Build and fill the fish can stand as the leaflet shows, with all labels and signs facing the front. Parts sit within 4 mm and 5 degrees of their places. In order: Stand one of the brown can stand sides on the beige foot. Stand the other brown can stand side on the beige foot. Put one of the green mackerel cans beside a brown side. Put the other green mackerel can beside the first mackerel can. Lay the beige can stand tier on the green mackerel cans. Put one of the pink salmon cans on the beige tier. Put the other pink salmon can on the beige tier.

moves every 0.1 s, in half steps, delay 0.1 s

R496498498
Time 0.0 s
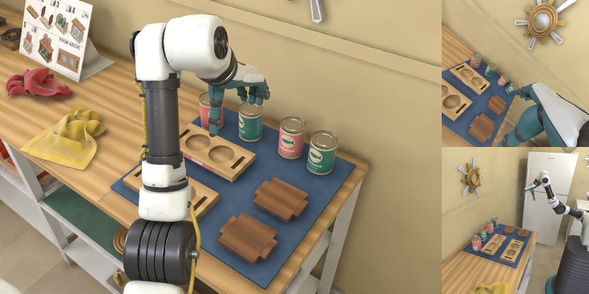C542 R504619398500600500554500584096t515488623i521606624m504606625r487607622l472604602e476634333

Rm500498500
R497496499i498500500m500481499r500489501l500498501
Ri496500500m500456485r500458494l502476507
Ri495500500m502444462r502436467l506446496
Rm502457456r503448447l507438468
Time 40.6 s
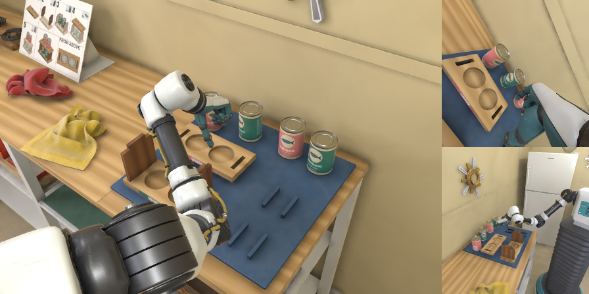C542 R494680457529595487539500592052t515501625i515593625m506544574r490540566l478539560e488670371

R521498499501504502500
R542496500503510505500
R569498502505514509500
R589500504506518510500
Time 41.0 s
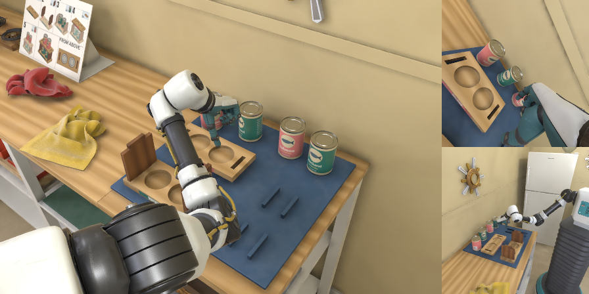C542 R501680458526596487544500590052t515501625i515593625m506544574r490540566l478539560e492669371

R602502505506520510500
R602502505506520510500
R602502505507520512500
R600500506509520511500
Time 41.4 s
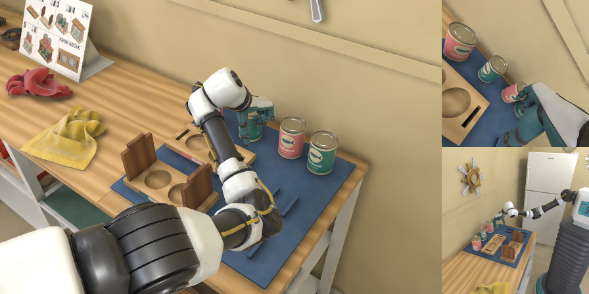C542 R523682460516598488556500583052t515501625i515593625m506544574r490540566l478539560e512662370

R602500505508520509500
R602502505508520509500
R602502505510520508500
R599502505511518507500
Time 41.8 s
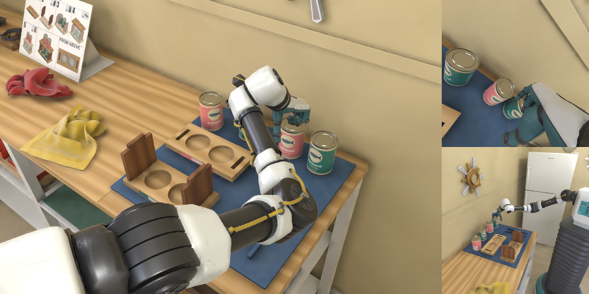C542 R545683461507599492568501573052t515501625i515593625m506544574r490540566l478539560e526652367

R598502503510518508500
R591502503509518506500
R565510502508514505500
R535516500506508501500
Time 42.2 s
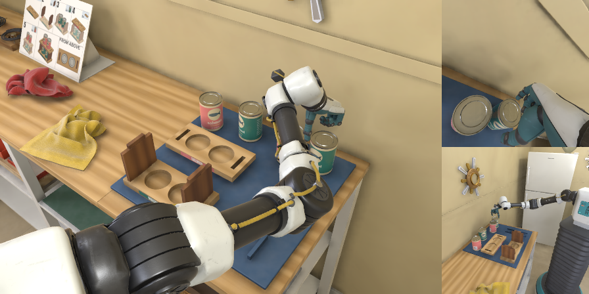C542 R565685463500600498577501563052t515501625i515593625m506544574r490540566l478539560e532645367

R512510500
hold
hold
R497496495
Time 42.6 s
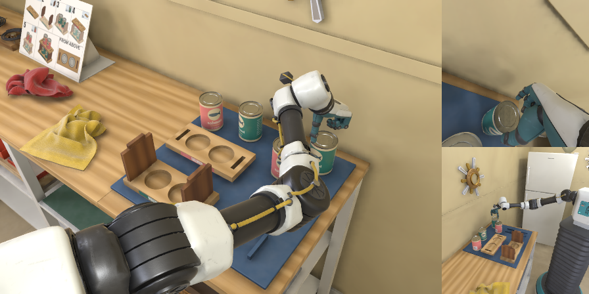C542 R569687464500600500579500562052t515501625i515593625m506544574r490540566l478539560e531645368

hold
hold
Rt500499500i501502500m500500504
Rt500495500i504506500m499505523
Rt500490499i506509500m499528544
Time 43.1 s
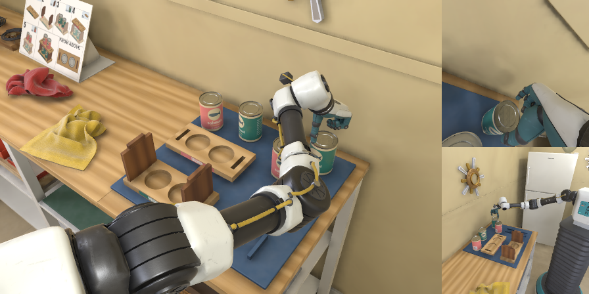C542 R569687463500600500579500562053t515501625i515593625m506544575r490540566l478539560e531645368

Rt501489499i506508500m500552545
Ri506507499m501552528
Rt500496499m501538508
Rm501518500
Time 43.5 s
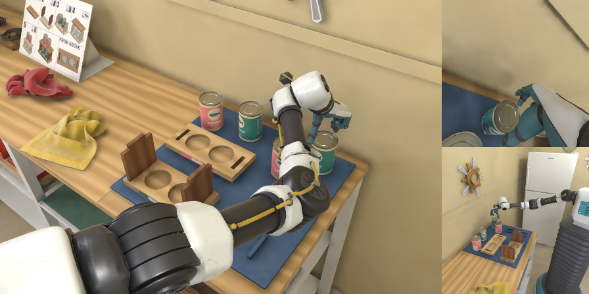C542 R568687463500600500579500562092t515489623i522604625m505588625r490540566l478539560e531645368

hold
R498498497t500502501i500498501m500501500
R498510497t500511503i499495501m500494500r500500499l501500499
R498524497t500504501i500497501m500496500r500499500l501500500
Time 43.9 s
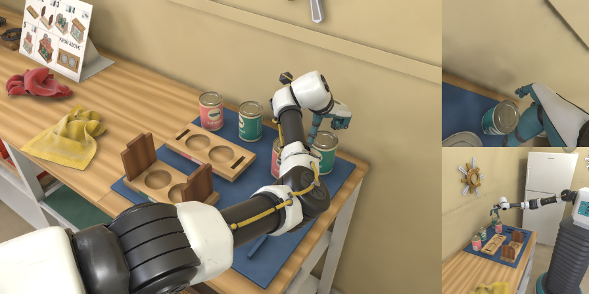C542 R569687464500600500579500562096t515488623i524605625m506605625r490540566l478539560e531645368

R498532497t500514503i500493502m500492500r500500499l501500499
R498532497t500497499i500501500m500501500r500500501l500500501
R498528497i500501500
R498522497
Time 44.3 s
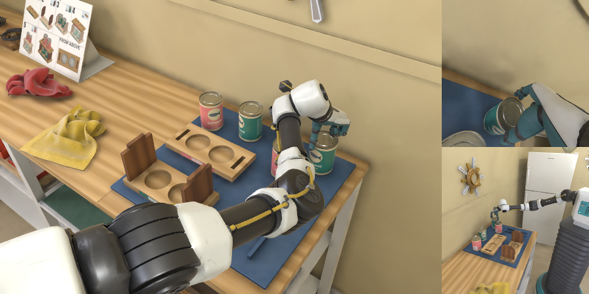C542 R569694463500600500579500562085t515499626i524599626m506598626r490540566l479539559e528648368

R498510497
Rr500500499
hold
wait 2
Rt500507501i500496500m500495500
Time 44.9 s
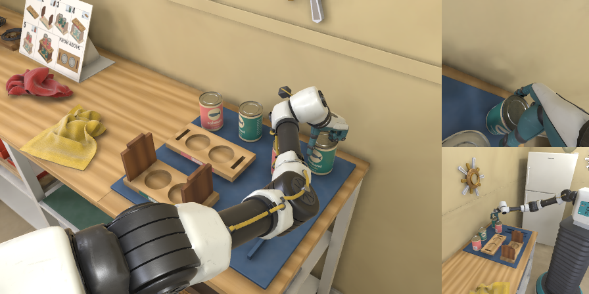C542 R568698464500600500579500562095t515492624i524602626m506602626r490540566l478539560e527650369

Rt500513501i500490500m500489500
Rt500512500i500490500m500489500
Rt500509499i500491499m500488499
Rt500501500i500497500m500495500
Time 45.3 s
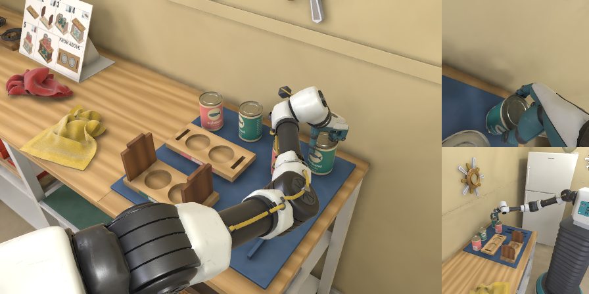C542 R568698464500600500579500562073t515504625i524592626m506591625r490540566l478539560e527650369

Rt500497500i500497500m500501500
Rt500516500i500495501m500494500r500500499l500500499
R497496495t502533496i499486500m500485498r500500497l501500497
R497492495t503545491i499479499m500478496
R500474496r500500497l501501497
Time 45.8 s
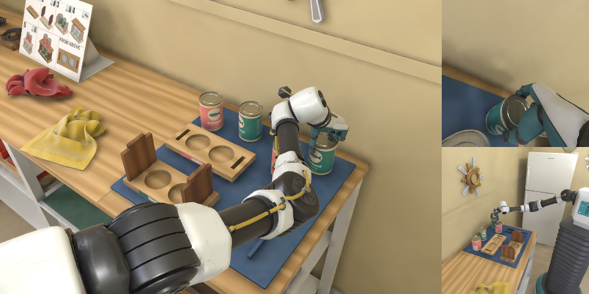C542 R568698463500600500579500562068t515506625i524589626m506589625r490540564l479539558e527650369

R501448497500498500500i498478498m500477496r500500497l501501497
R499414498
R498390497500498500500t502539492i498479498m499479496r500500497l500500498
R494380494500496500500t502536494i498481499m499481497r500500497l500500498
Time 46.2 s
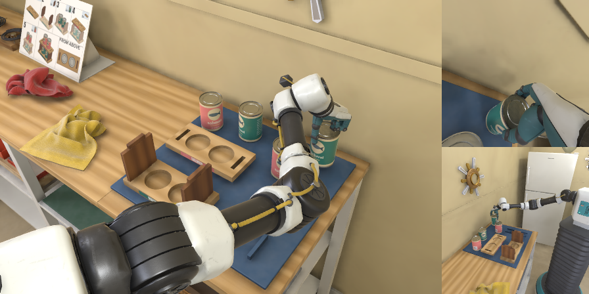C542 R569687464500600500578500562067t515507625i524589626m506589625r490540561l479540555e531646368

R487384494t502533495i498483499m500482497l500500498
R466396490500496500500t502529496i498486500m500485498r500501497l500501498
R443412488500494500500t501527497l500501498
R420444484500494500500
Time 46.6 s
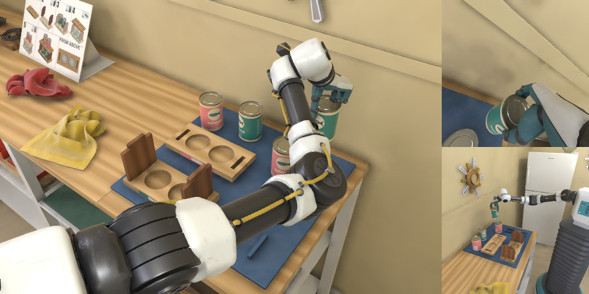C542 R564664463500600500576500565068t516506625i524589626m506589625r490540558l479540552e537636368

R402474483r500501499l500501499
R395500482500496500500t501529496i499485499m501484497
R393512483t501534495i499483499m500482497r500502499
R393520483498496501500t501536494i499482499m500481497
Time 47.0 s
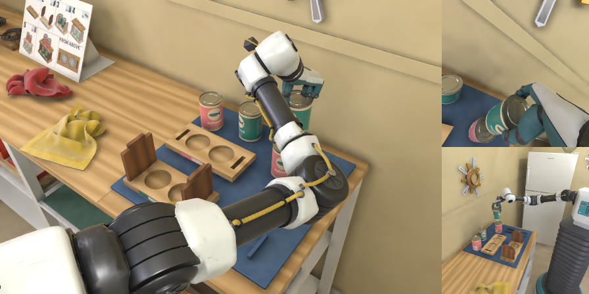C542 R543661460501600500574499567068t515506625i524589626m506589625r490542556l478541551e537637366

R395518485499496503500
R393518483501496502500t501534494i499483499m500482497r499501500
R393518483500496500500
R396518484t502533495i498484499m500483497
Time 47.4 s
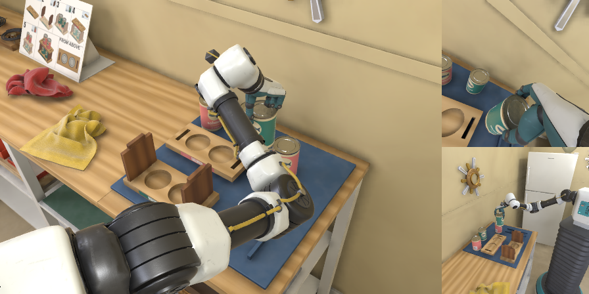C542 R521666457500600501572500569067t515506625i524589626m506589625r490543556l478541551e525652369

R393518483500496500500t502531495i498485499
R393518483500496500500t502529497i498486500m500485498
R396518484500496500500t501527497i499487500
R398516483500496500500t501526497m501486498
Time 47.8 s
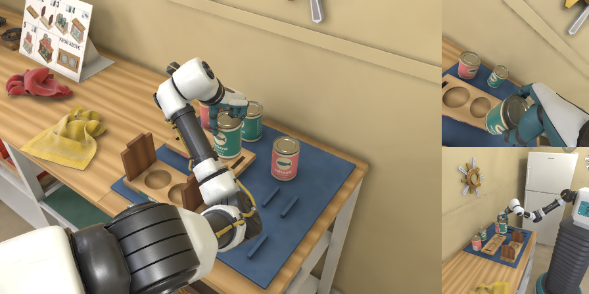C542 R498671454500600500570500571068t515506624i523589626m506589625r490543556l478541551e502666371

R398516483t501525498i499488500m501487498
R396518484500496500500i499487500
R396518484t501526497m500486498
R396518484500496500500t502530496i498486499m500485497
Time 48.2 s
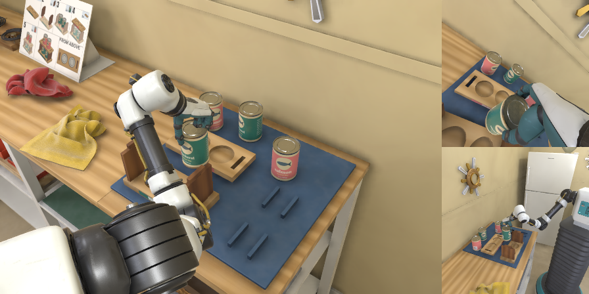C542 R475676451500600500568500573068t515506625i524588626m506589625r490543556l478541551e479672369

R398518483t502534495i498484499m500483497
R406526485500498500500
R421534485500498500500t502533495
R452538490501498502500t502532495i499485499m500484497
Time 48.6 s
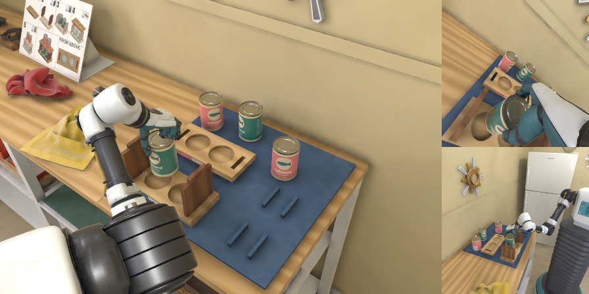C542 R454683449501600500567500574068t515506625i524588626m506589625r490543556l478541551e458674364

R480536494501498502500
R496522498t502530497i498486500m500485498
Rt501528497i498487500m500486498
Rt501526497i498488500m500487498
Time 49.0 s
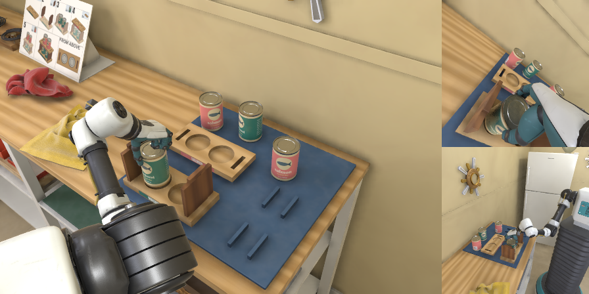C542 R450690448500600500566500575068t515506625i524589626m506589625r490543556l478541551e454676360

Rt501525498
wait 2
R501496497t501528497i499487500m500486498
R501498497t502532495i499485499m500484497
R501500497499500498500t502535495i499483499m500483497
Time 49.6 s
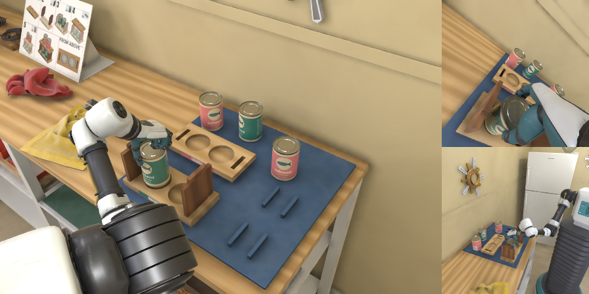C542 R450690448500600500566500575068t515506625i524589626m506589625r490543556l478541551e454676359

R499500498
R499502498t502534495i498484499
R499506498t502533495
R500512496
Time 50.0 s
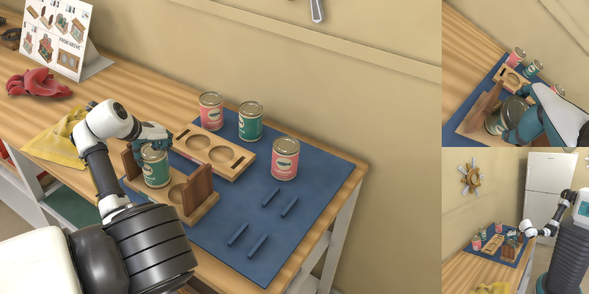C542 R450692448501600500566500575068t515506625i524588626m506589625r490543556l478541551e455676359

R500514496t502531496i499485500m500484498
R498512497
R499504498t501530497i499486500m500485498
R499498498
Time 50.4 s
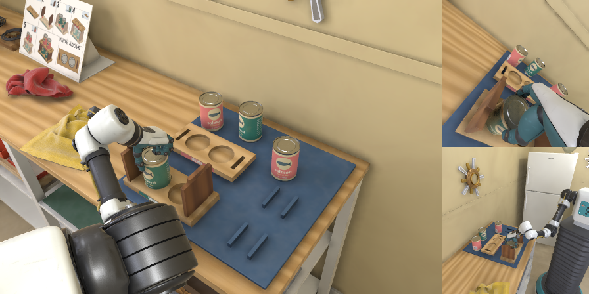C542 R450696448501600499566500575068t515506625i524589626m506589625r490543556l478541551e455677358

Rt501532495i498485499m500484497
Rt502534495i498484499m500483497
Rt502535494i498483499m500482497
R501498497t502527497i499487500m500487498
R501496497t500509500i500496500m500495500
R498494497t500499500i500501500m500501500
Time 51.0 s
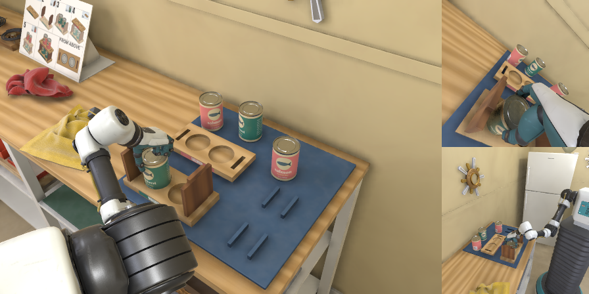C542 R450696448501600500566500575068t515506625i524588626m506589625r490543556l478541551e455677358

R498494497t500497500i500503500m500503500
Rt500496500i500505500m500505500
Rt500490500i500511500m500510500r500498503l500499501
Rt500492500i500507500m500507500r500499503l501498505
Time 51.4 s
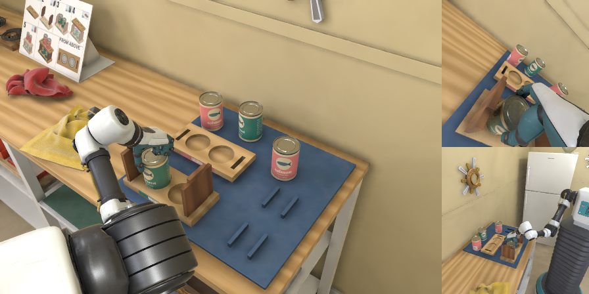C542 R450696448501600500566500575076t515501624i524593626m506593625r490543556l478541551e455677358

Rt500495500r500498506l500499504
R499492498t500497500i500502500m500504500r500499503l500499503
R501474497r500500502l500500502
R503452498r500500502
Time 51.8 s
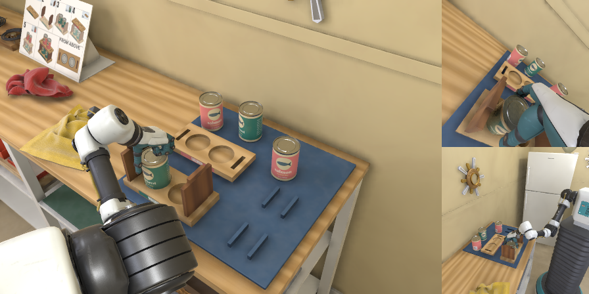C542 R450695448501600499566500575092t515493624i524600626m506600626r490541561l478540555e455677358

R521438508l501500502
R543438520500498500500r500500502
R568458534r500500502l501500502
R586482541r500500502
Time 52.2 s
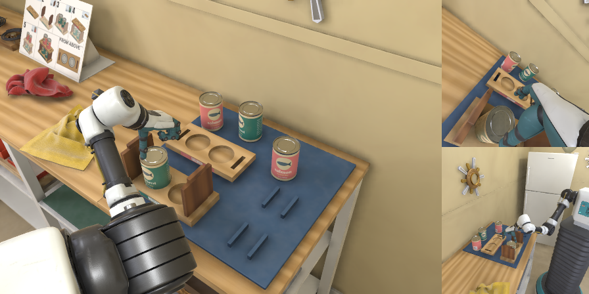C542 R457683452501600500566500575094t515492624i524601626m506602626r490541564l478539557e458674364

R593490544500498500500l500500502
R594490546r500499501
R592490542r500499501
R592490542503498501500
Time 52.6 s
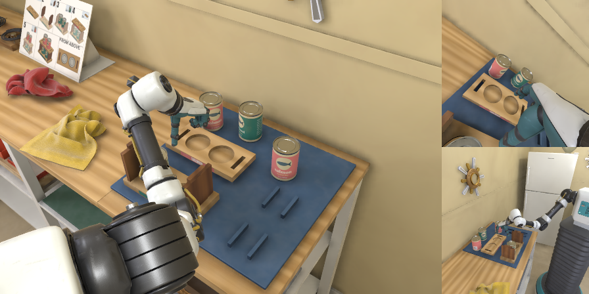C542 R477682462500600499565500576094t515492624i524601626m506602626r490541565l478539560e474670372

R590490543
R583492540500498500500
R567492532500498500500
R546492521
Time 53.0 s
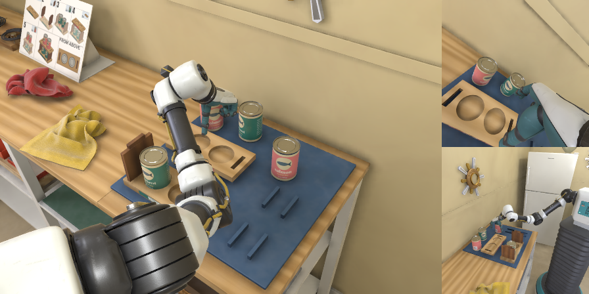C542 R496681471500600499564501577094t515492624i524601626m506602626r490540566l478539560e488664377

R521494508
R506494499
hold
hold
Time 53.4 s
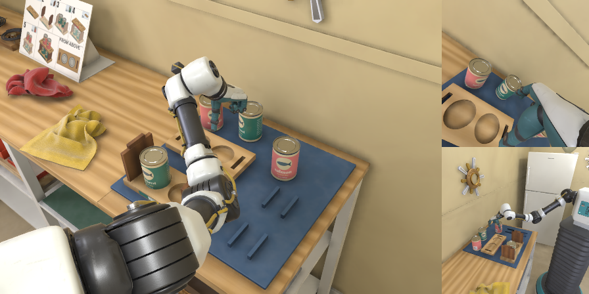C542 R500681473500600499563500577094t515492624i524601626m506602626r490540566l478539560e492661379

hold
B507496502
B517490504
B526484506
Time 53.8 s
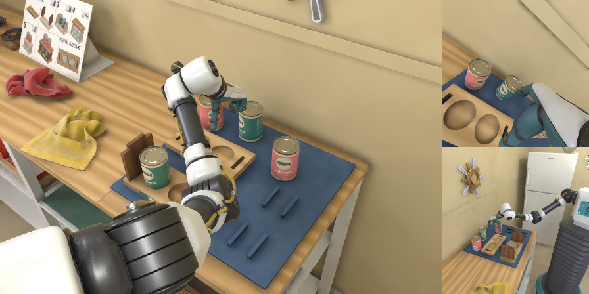C542 R500680474500600500563500578094t515492624i524601626m506602626r490540566l478539560e492661380

R498506513 B528483506
B524486506
B514492503
hold
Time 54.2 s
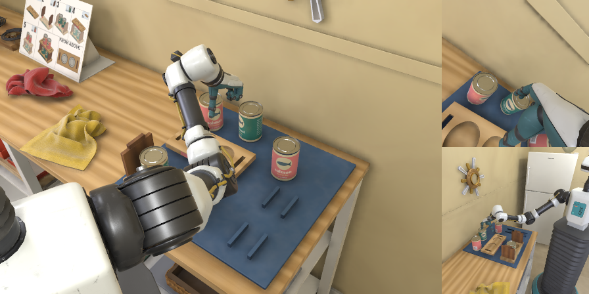C542 R498682492500600499562501579094t515492624i524601626m506602626r490540566l478539560e491661394

hold
hold
hold
hold
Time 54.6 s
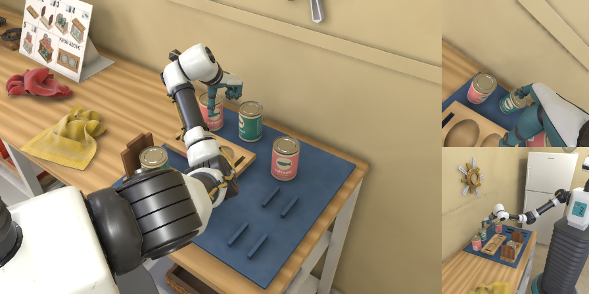C542 R498679488500600500562500579094t515492624i524601626m506602626r490540566l478539560e492662394

hold
hold
hold
hold
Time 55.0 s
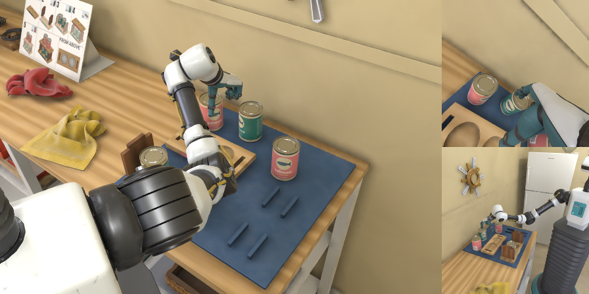C542 R498681490500600499562501579094t515492624i524601626m506602626r490540566l478539560e491661395

R502494496
R514500508
R530506519
R551508525500498500500
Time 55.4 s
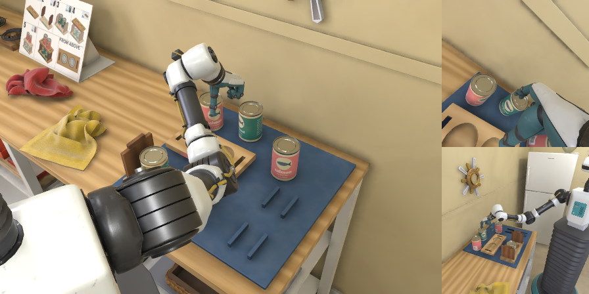C542 R500681491500600500562500579094t515492624i524601626m506602626r490540566l478539560e492660396

R566508530
R572508533
R566510530502498499500
R545514519
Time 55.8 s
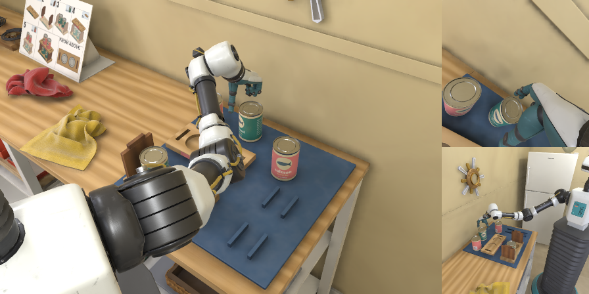C542 R514684499500600499561501579094t515492624i524601626m506602626r490540566l478539560e495654399

R522516510
R507510500
R501500497
hold
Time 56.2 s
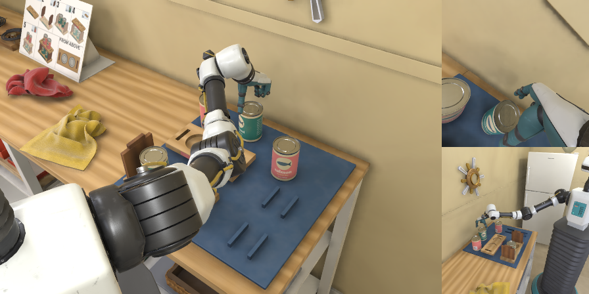C542 R519688501500600500560500580094t515492624i524601626m506602626r490540566l478539560e496651401

hold
R498508497
R498522497
R498532497
R500532496
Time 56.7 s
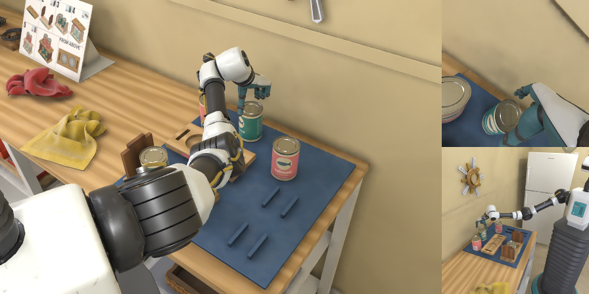C542 R519690501500600500560500580094t515492624i524601626m506602626r490540566l478539560e495652401

R500528496
R500522496
R499510494
hold
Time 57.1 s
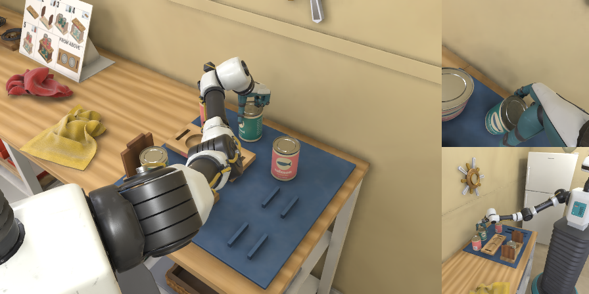C542 R519697501500600500560500580094t515492624i524601626m506602626r490540566l478539560e494653401

R498496497
hold
hold
Rt500505500i500496500m500495500
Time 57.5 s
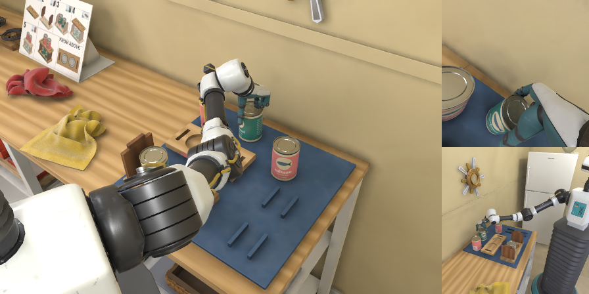C542 R519698501500600500560500580094t515492624i524601626m506602626r490540566l478539560e494653400

Rt500512500i500490500m500489500
Ri500490500m500489500
Rt500510500i500491500m500489500
Rt500503500i499500500m500498500
